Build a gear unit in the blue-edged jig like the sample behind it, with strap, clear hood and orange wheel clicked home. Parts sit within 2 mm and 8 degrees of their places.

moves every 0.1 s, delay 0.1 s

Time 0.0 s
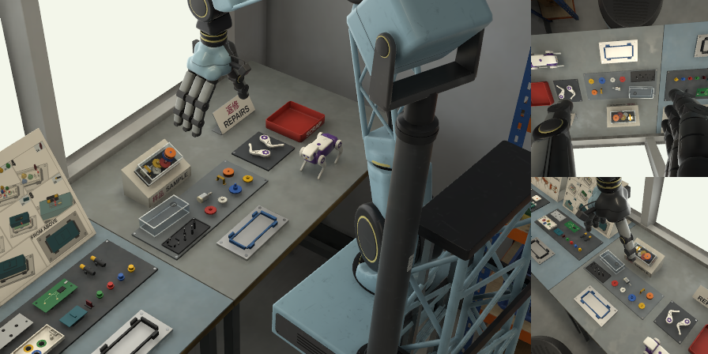C539 R475775658500600500433500425152t500408676i530590678m500590678r470590678e550652588

hold
Ri500503499r500503499
Ri500513494r500513494
Ri500520490r500520490
Ri500528482r500528482
Ri500522485r500522485
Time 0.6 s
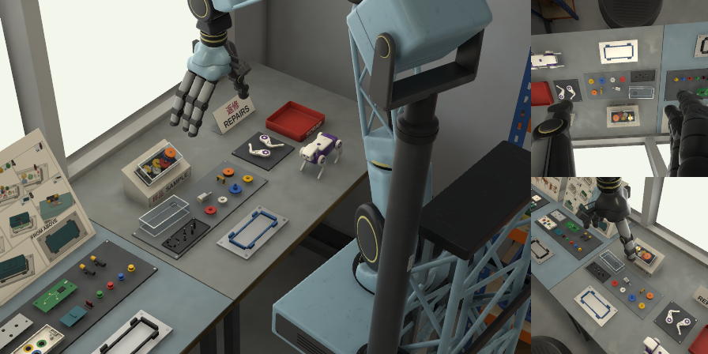C539 R475775658500600500433500425152t500407676i530614666m500590678r470614666e550652588

Ri500515489r500515489
Ri500507494r500507494
hold
hold
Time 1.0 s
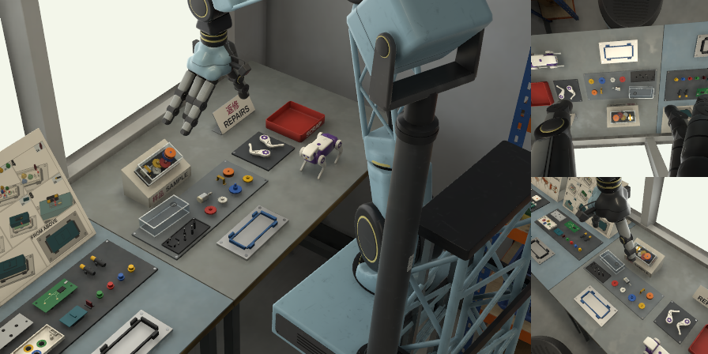C539 R475775658500600500433500425152t500407676i530622660m500590678r470622660e550652588

R500501500t500504500m500497500
R499502499t500507500m500493500
R499504498t500510500m500490500
R498506498t500511500m500490500
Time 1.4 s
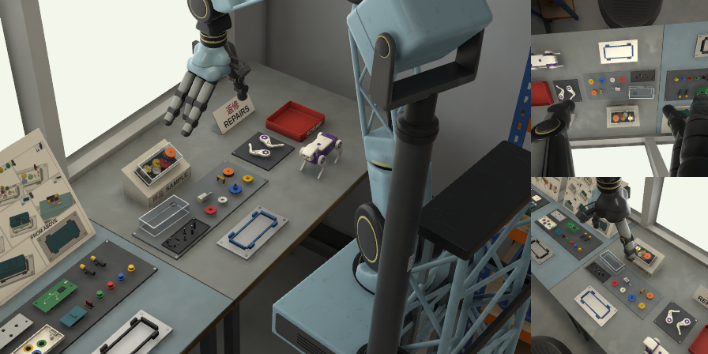C539 R475776658500600500433500425145t500414676i530621660m500583679r470621660e550653588

R497508498t500510499m500490499
R497510497t500508499m500490499
R496512496t500506499m500489499
R495514495t500506500m500489500
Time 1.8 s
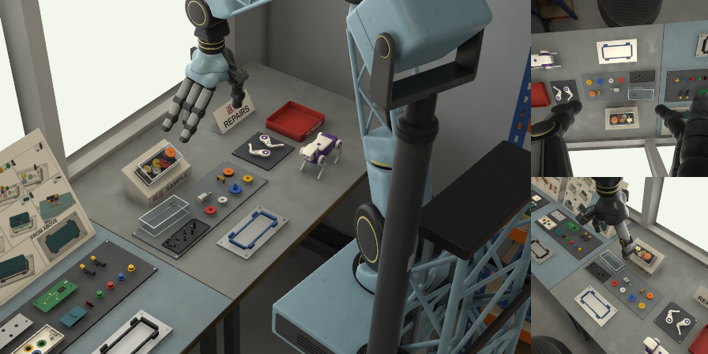C539 R473781656501600500433500425119t500425676i530621660m500568678r470621660e549653590

R495516495499500501500t500507500m500489500
R495517494t500508500m500489500
R495517494t500508500m500489500
R494517494t500509500m500489500
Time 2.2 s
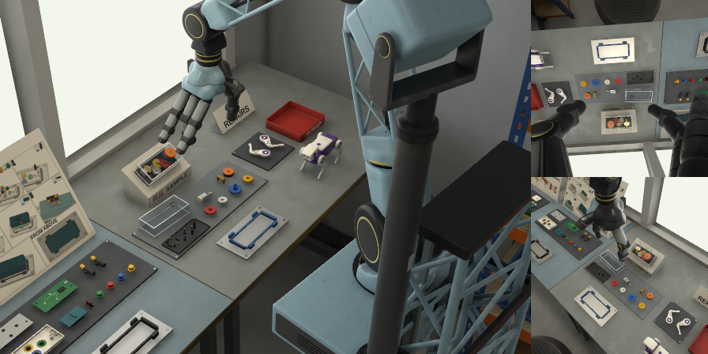C539 R471789653500600499433499425098t500433676i530621660m500555678r470621660e546655593

R494517494t500509500m500488498
R494517494500500501500t500509500m500488493
R495517494t500509500m500488488
R495517495499500501500t500509500m500489485
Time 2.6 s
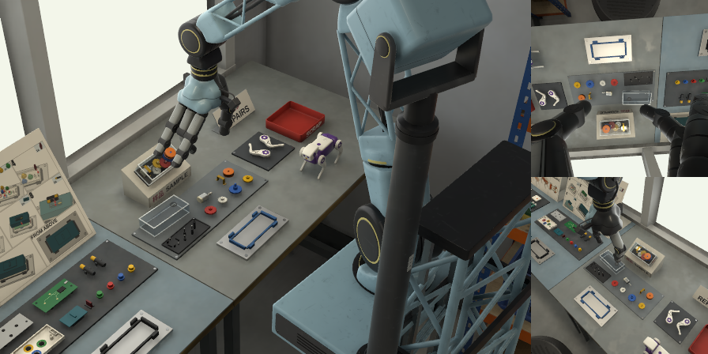C539 R468796651499600498433498426072t500443676i530621660m500539669r470621660e544657596

R494517495t500509500m500496493
R494517494500499501500t500509496m500497494
R494518493500499501500t500510491
R495518494t500511486
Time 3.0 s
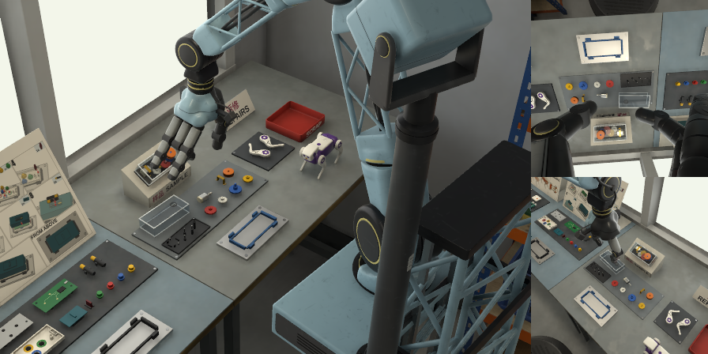C539 R466803648498600498434497425058t500453673i530621660m500534661r470621660e541659600

R495517495t500511485
R494517494499500501500t500508495i500503497m500495498r500503497
R494517494t500506502i500500499m500487495r500500499
R495517495t500497502i500504496m500501500r500504496
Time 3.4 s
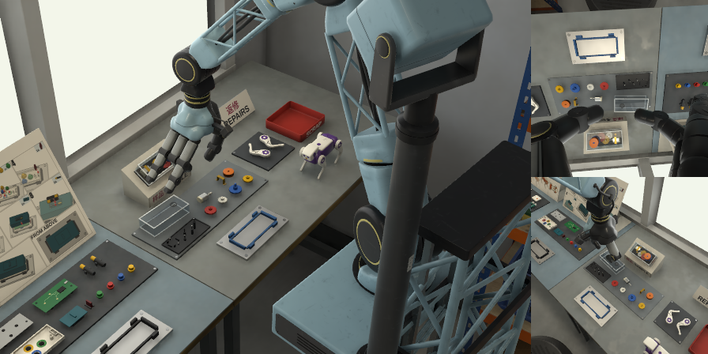C539 R463812646498600496434496425038t500465663i530619662m500527657r470619662e537662604

R495517494500500501500t500500496m500504502
R495517494t500499496i500505496r500505496
R495517494i500505496m500503501r500505496
R494518494499500501500t500500499i500505496r500505496
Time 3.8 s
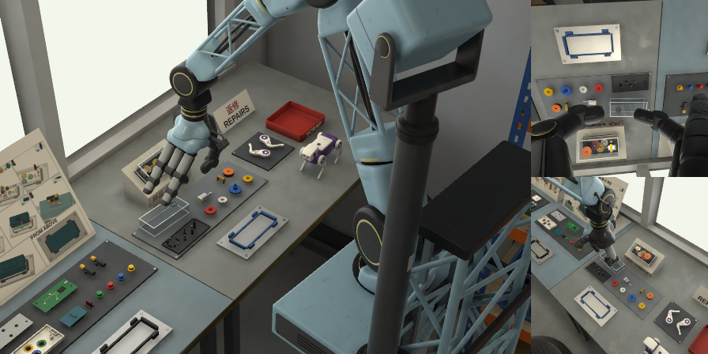C539 R461819643497600496434495425045t500464659i530621660m500533660r470621660e533665607

R494517495
R495517495
R495516494
R495515495
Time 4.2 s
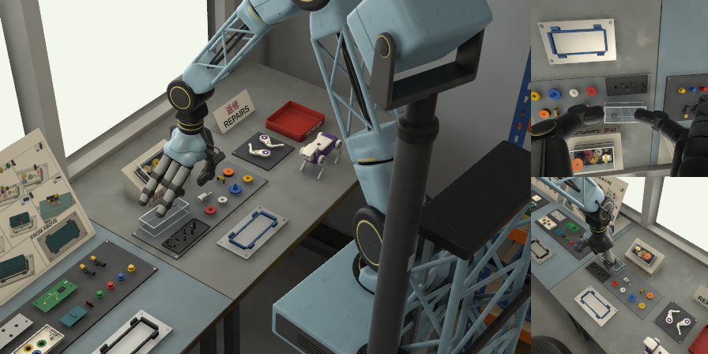C539 R459826641496600495434494425045t500465658i530624657m500533660r470624657e529668610

R496514496500500501500
R497514496
R497512497
R497510497
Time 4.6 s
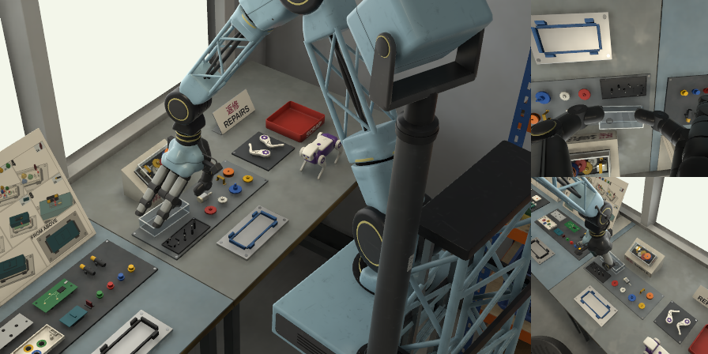C539 R457833639496600495434494425045t500465658i530624657m500533660r470624657e525671612

R497509497
R498508498
R499507499
R500505499
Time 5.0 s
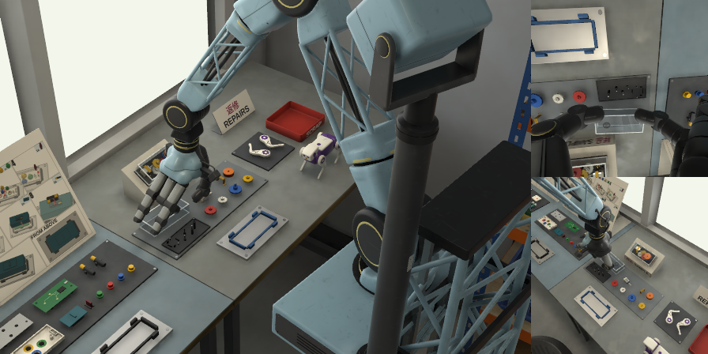C539 R456836638496600495434494425045t500465658i530624657m500533660r470624657e523673614

R500504499
hold
R500502500
hold
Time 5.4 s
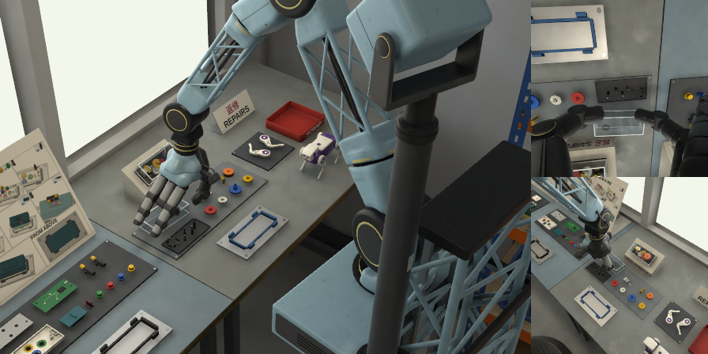C539 R456837638496600495434494425045t500465658i530624657m500533660r470624657e522674614

hold
hold
hold
R501510500500499500500
R502521501
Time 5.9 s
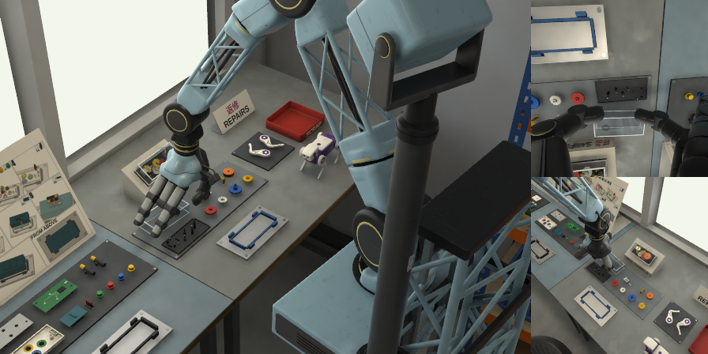C539 R457840638496600495435493424045t500465658i530625657m500533660r470625657e521675615

R502526501499499500500
R502525501
R501523501
R501521500
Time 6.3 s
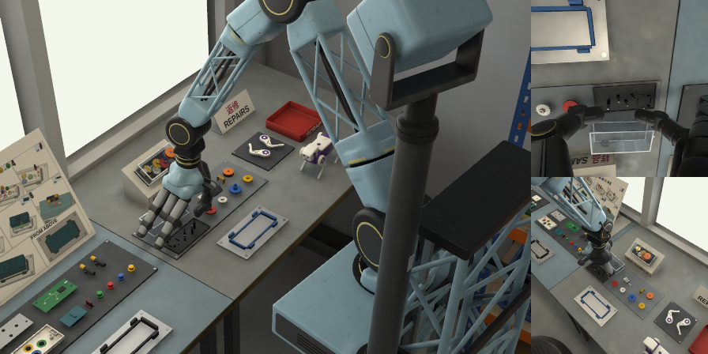C539 R457851638496600494435493424045t500465658i530625657m500533660r470625657e517681620

R500516500501499501500
R501510501
R500505500
hold
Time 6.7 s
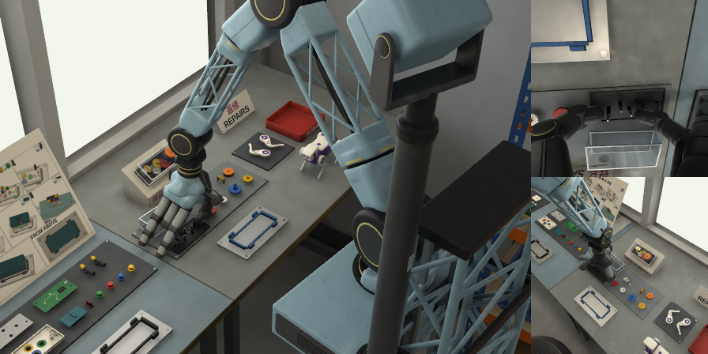C539 R457855638495600495436493423045t500465658i530625657m500533660r470625657e514684622

hold
hold
Rt500502500m500496500
Rt500503500m500495500
Rm500495500
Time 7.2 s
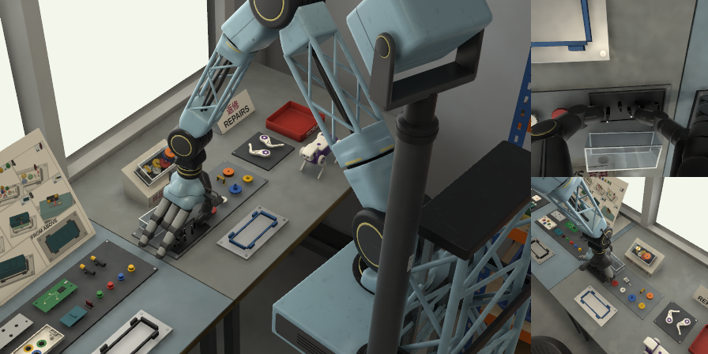C539 R457855638495600495436493423040t500466658i530625657m500530660r470625657e514684622

Rt500505500m500495500
Rt500506500m500495500
Rt500502500m500499500
Rt500501499i500499501m500497499r500499501
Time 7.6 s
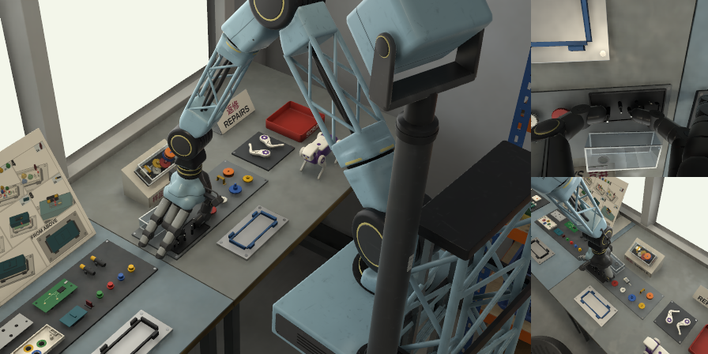C539 R457855638495600495436493423036t500469659i530625657m500528661r470625657e514684622

Rt500502498i500496504m500494497r500496504
Rt500503498i500493506m500492497r500493506
Rt500505498i500492507m500492497r500492507
Ri500492506r500492506
Ri500492506r500492506
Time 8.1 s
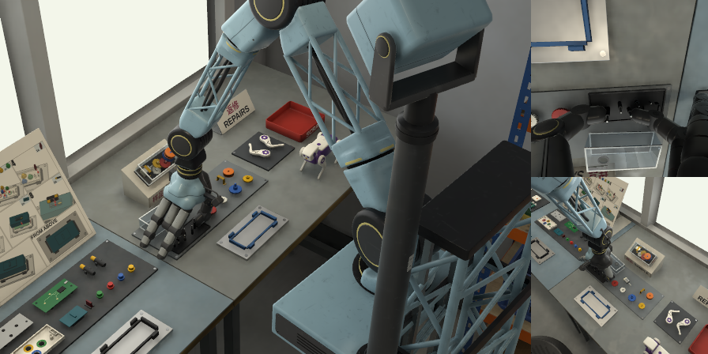C539 R457855638495600495436493423034t500469658i530618663m500526660r470618663e514684622

Ri500492506r500492506
Ri500492505r500492505
hold
R502496500
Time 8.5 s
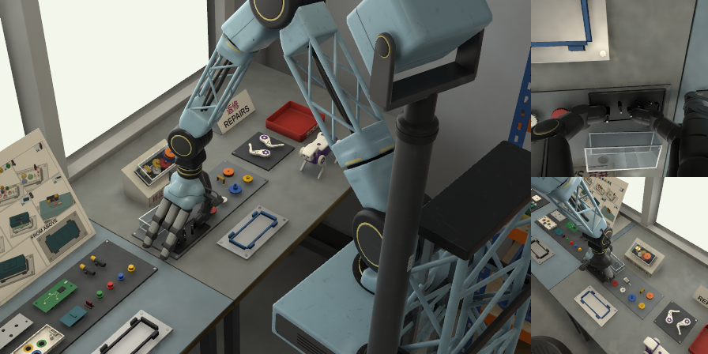C539 R457855638495600495436493423034t500469658i530606671m500526660r470606671e514684622

R504490501i500495503r500495503
R515486502i500494503r500494503
R533487504
R546490505500501500500
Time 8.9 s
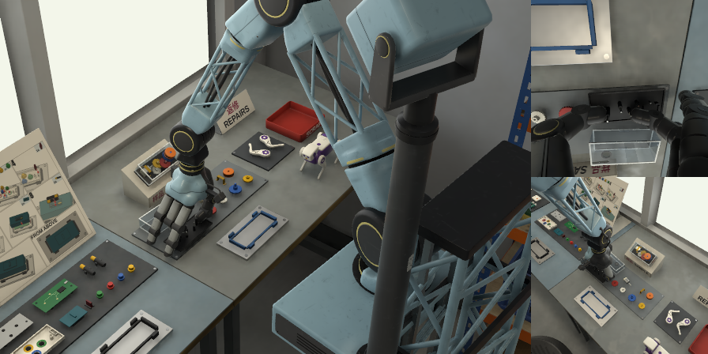C539 R462851639495600495436493423034t500469658i530601674m500526660r470601674e521680621

R551492505i500496502r500496502
R551494505
R550496506
R545498506
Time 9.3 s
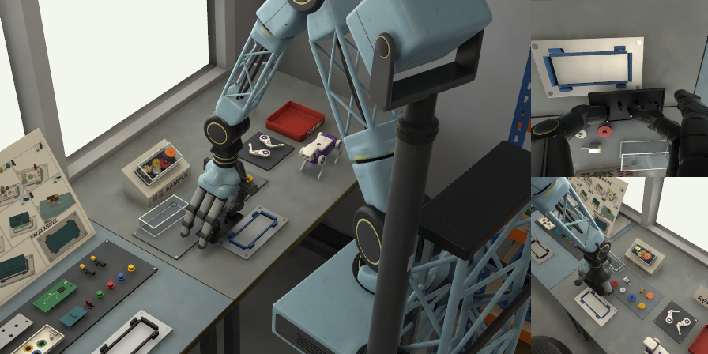C539 R484848642495600495435493424034t500469658i530597676m500526660r470597676e535674622

R538500504
R528503502
R515507502
R505507501
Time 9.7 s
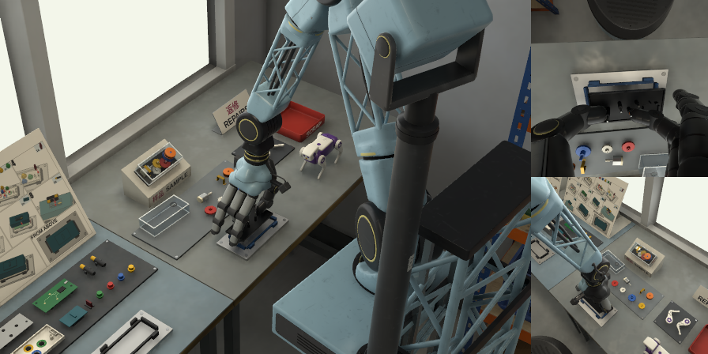C539 R499849644494600495435492424034t500469658i530597676m500526660r470597676e542673624

hold
R500500500
hold
hold
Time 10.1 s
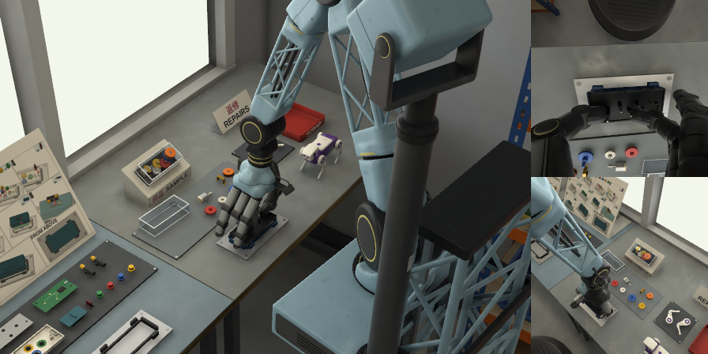C539 R499850644495600495435493424034t500469658i530597676m500526660r470597676e542674624

hold
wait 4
R500501500499500500500
R500502501497500501500
R500503501
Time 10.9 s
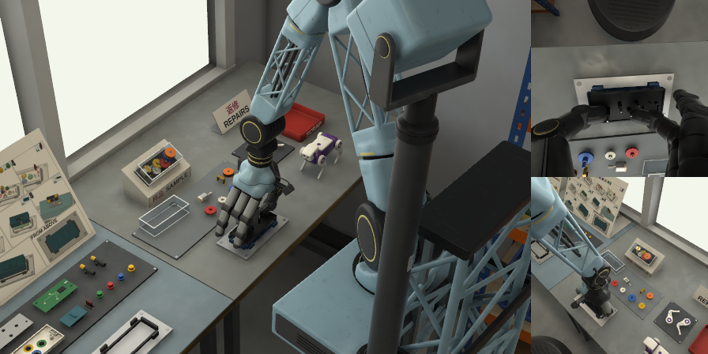C539 R499850644495600493435491424034t500469658i530597676m500526660r470597676e543675626

R500504501499499500500
R499504499
R500504500500500500500
hold
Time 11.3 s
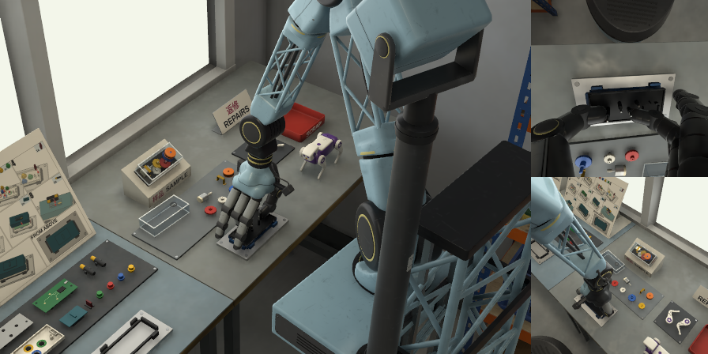C539 R499852644495600492436490424034t500469658i530597676m500526660r470597676e543676628

R500502500
hold
R500501500
R501502499i500499500r500499500
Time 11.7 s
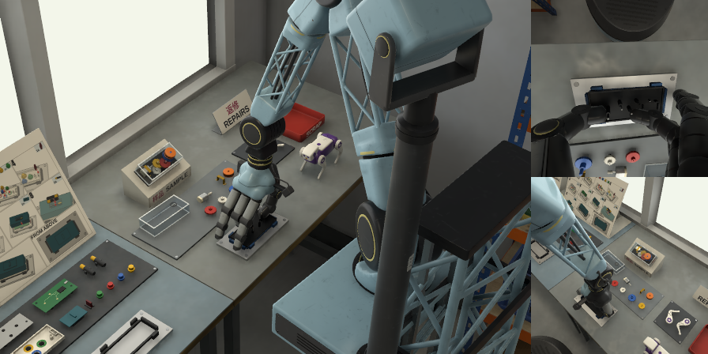C539 R499852644495600492436490424033t500470658i530596676m500526660r470597676e543676628

R501503499
Ri500499500r500499500
R501499500i500499500r500499500
hold
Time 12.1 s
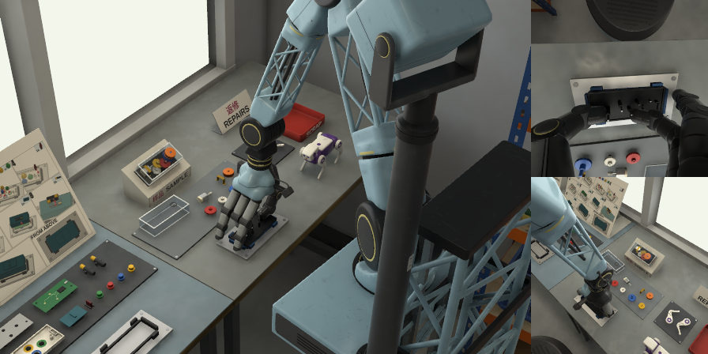C539 R498852645495600492436491424033t500470658i530595676m500526660r470595676e542677628

hold
R501500499
hold
hold
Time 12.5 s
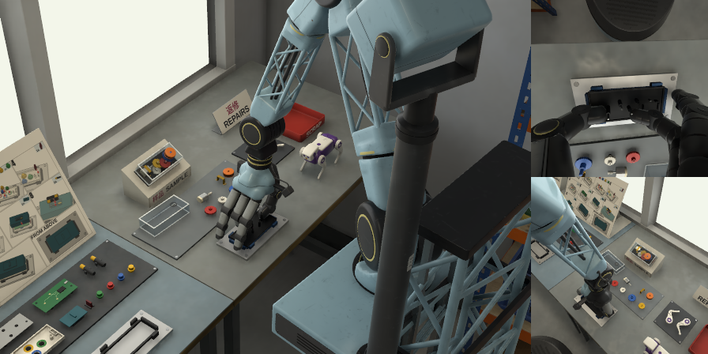C539 R499852644495600492436490424033t500470658i530594676m500526660r470594676e543677628

hold
R501500499
R501499499
hold
R501500498
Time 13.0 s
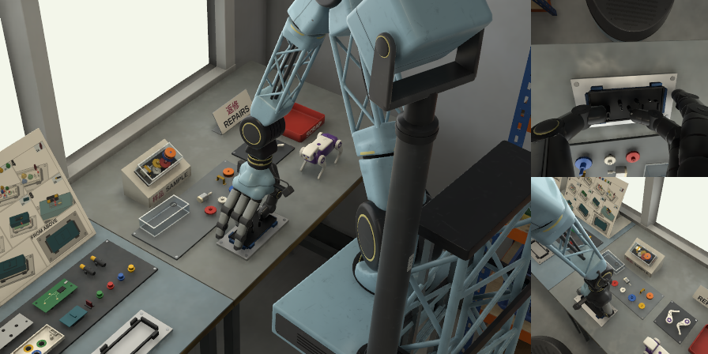C539 R499852644495600492436490424033t500470658i530594676m500526660r470594676e543676628

hold
R501501499
R502503499
R501504499
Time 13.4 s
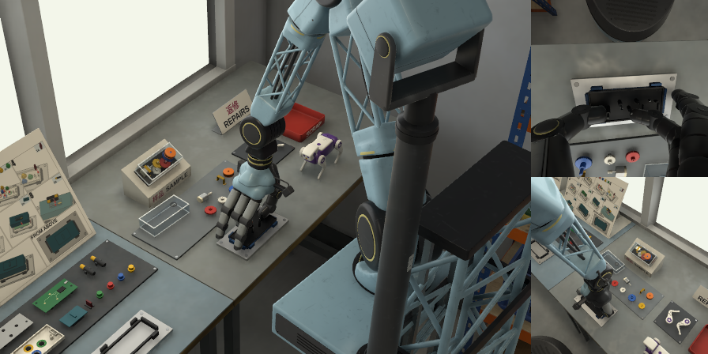C539 R499852644494600492436490424033t500470658i530594676m500526660r470594676e543676628

hold
hold
R502501498
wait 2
R502502498t500502500m500496499
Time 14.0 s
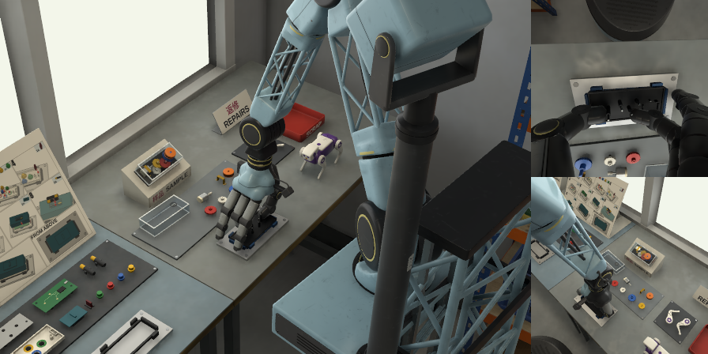C539 R498853644495600492436491424033t500470658i530594676m500526660r470594676e542677628

Rt500499500m500499500
Rm500501500
R502501498
Rt500498500m500501500
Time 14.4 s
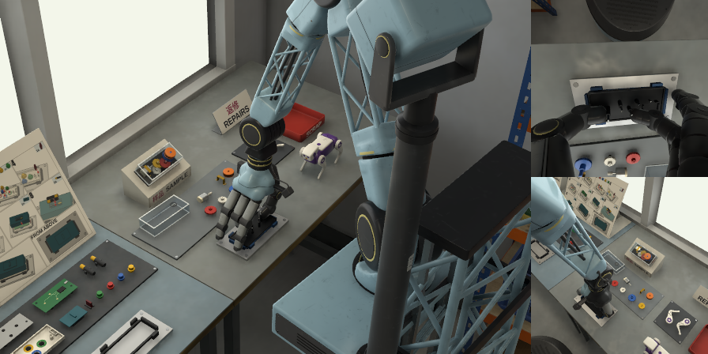C539 R499853644495600492436491424035t500469657i530594676m500528660r470594676e542677628

R501499499t500498500m500501500
R500495499t500494501i500502499m500505500r500502499
R500491500t500494501i500515492m500506500r500515492
R500487500t500496500i500520489m500504500r500520489
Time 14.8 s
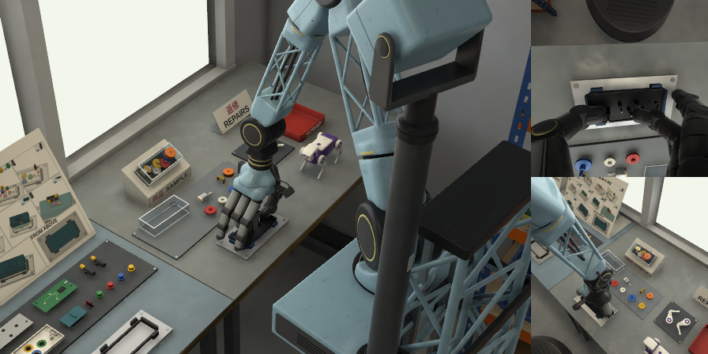C539 R499852644495600492436490424041t500466658i530595676m500530660r470595676e543675627

R500486500t500499500i500517490r500517490
R500491500t500501500i500515490r500515490
Ri500512491r500512491
R500500500i500509493r500509493
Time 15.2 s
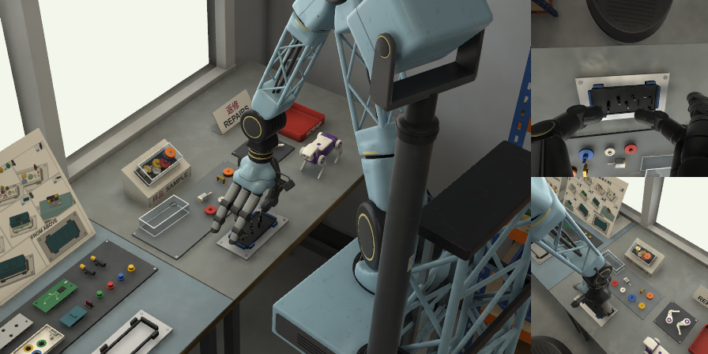C539 R499847644495600492436490424046t500464658i530618663m500533660r470618663e546673625

hold
Ri500502498r500502498
hold
R499498502500503500500t500502500m500497500
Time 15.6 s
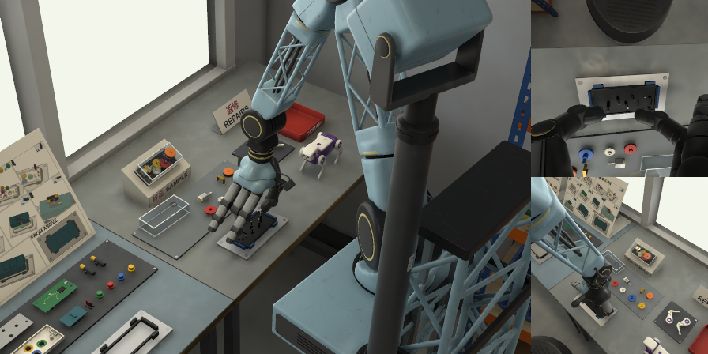C539 R499847644495600492436490424045t500464658i530623659m500533660r470623659e546673625

R496493505500508500500t500505500m500493500
R491491509501516499500t500509500m500490500
R486493514501526499500t500511500m500489500
R483496517501534499500t500511500m500490500
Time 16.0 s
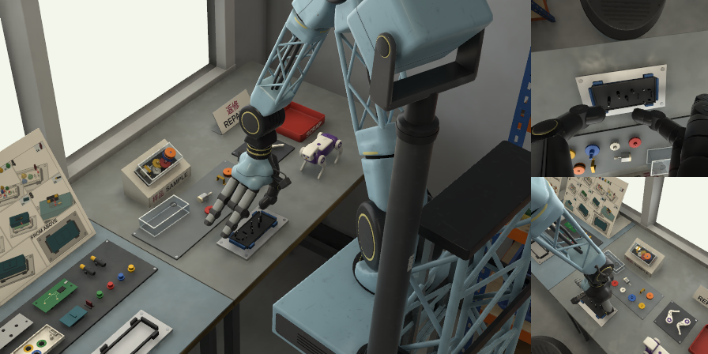C539 R495844648494600494419492442029t500472658i530622659m500524660r470622659e543671622

R485497517501537498500t500509500m500495500
R485498516501537498500t500496500m500499500
R485498514501537498500t500498499i500501499m500496499r500501499
R486499515500537498500i500503497m500499500r500503497
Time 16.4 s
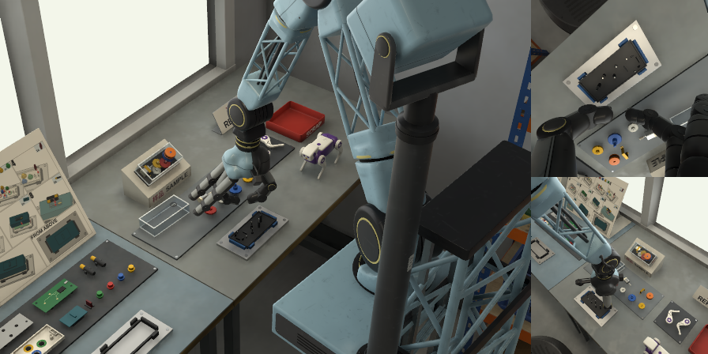C539 R489843654495600498401494488020t500476658i530622659m500519660r470622659e531672617

R486499515500537498500t500504500i500503497m500498500r500503497
R485500516500537498500t500502500
R484500516500536498500t500503499i500502498m500497499r500502498
R485501516500533498500t500501500i500503497m500499500r500503497
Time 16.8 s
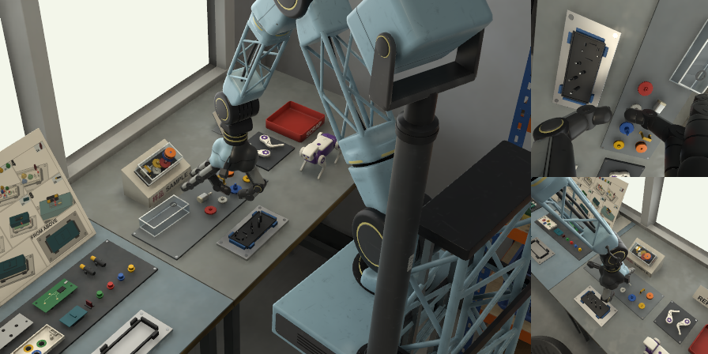C539 R482843662498600500413498549016t500477658i530621660m500517660r470621660e519675613

R486502515499528499500
R488504512499521499500t500502499i500503497m500498499r500503497
R493507508500512499500t500501500i500504496m500501500r500504496
R496506504501506500500m500500499
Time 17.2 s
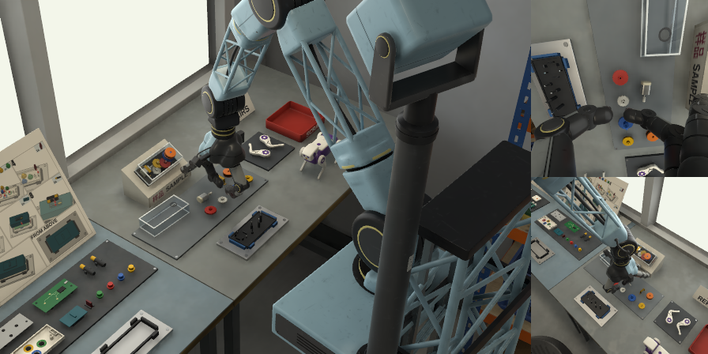C539 R477845667500600499434500575013t500478657i530620661m500515659r470620661e511679612

R500503501t500502501m500502501
hold
Rt500502500
hold
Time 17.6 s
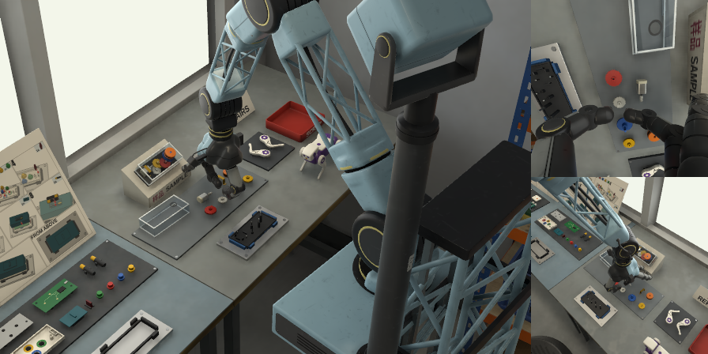C539 R477846667500600500435500576014t500480658i530620661m500517660r470620661e510680613

hold
R500506501
R501512501
R501514501
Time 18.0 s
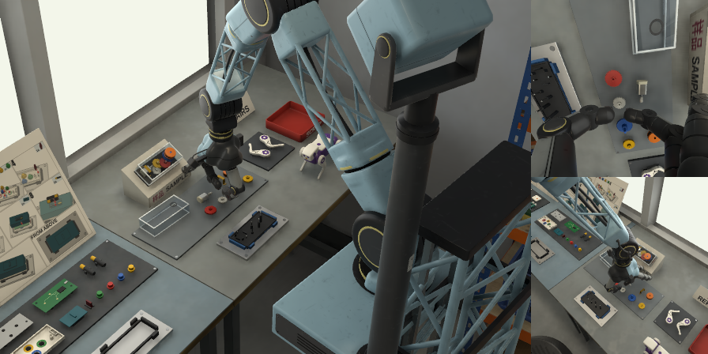C539 R477849667500600500435500576013t500480658i530620661m500517660r470620661e510681614

R501512501
R500510500
R500507500
R500503500
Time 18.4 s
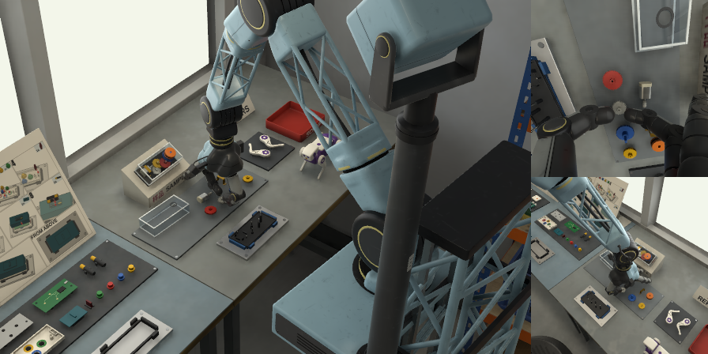C539 R477853668500600500435500576013t500480658i530620661m500517660r470620661e508684617

R500501500
hold
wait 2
R500501500
R500502500
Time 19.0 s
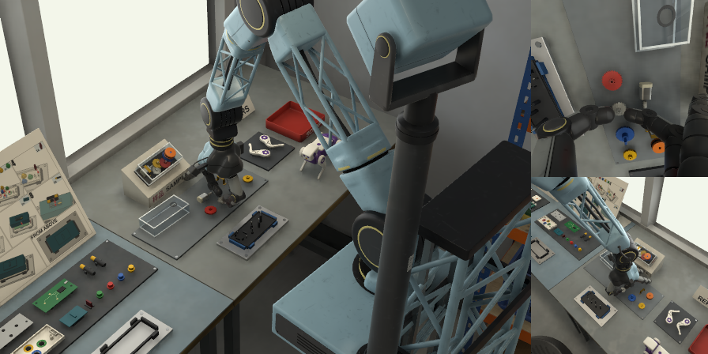C539 R477854668500600500435500576013t500480658i530620661m500517660r470620661e508684617

R500503500
R500503500
R500500500
hold
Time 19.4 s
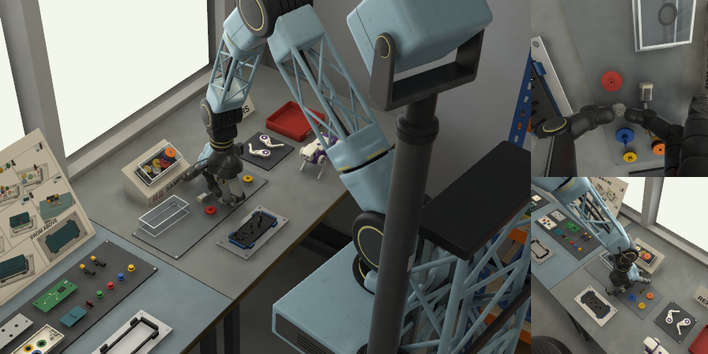C539 R477854668500600500435500576013t500481657i530620661m500517660r470620661e508685617

hold
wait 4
Rt500503500m500496500
Rt500504500m500495500
Rt500504500m500495500
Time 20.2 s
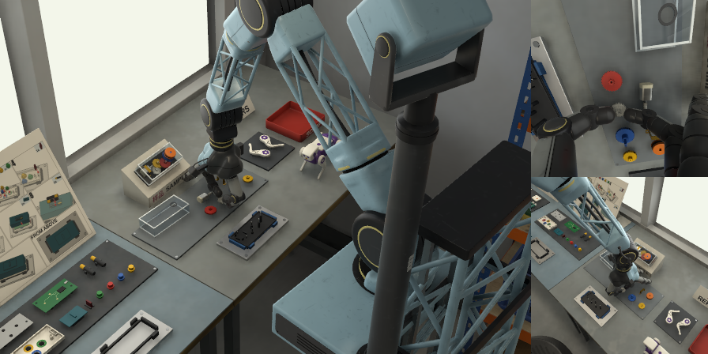C539 R477854668500600500435500576007t500483657i530620661m500514660r470620661e508685617

Rt500504500m500495500
Rt500504500m500495500
Rm500495500
Rt500500499m500498499
Rt500501498i500502498m500496497r500502498
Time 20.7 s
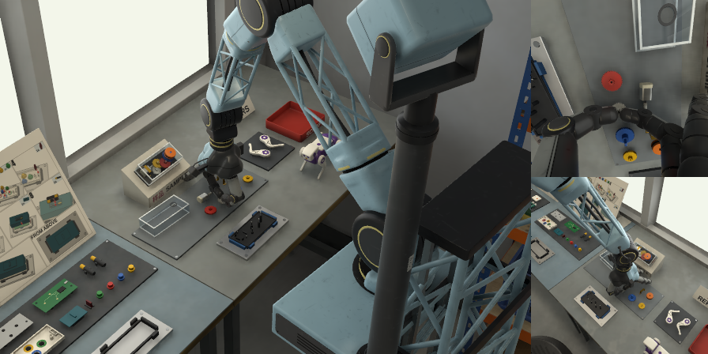C539 R477854668500600500435500576001t500486658i530620661m500510661r470620661e508685617

Ri500499500r500499500
Rt500503499i500498501m500495498r500499501
Ri500499500r500499500
Rt500504499i500501499m500495498r500500499
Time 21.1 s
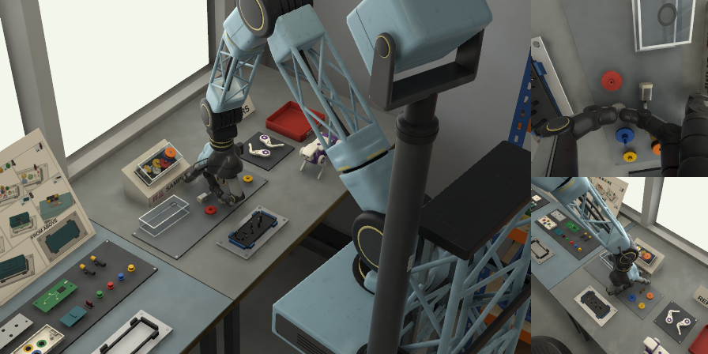C539 R477854668500600500435500576000t500486657i530614666m500509659r470616665e508685617

Ri500501499m500494497r500498501
R500495499499502500500t500504498i500501499m500493497r500492505
R500486499499505500500t500505498i500500499m500493496
R502474497500515500500i500500499m500491495r500492505
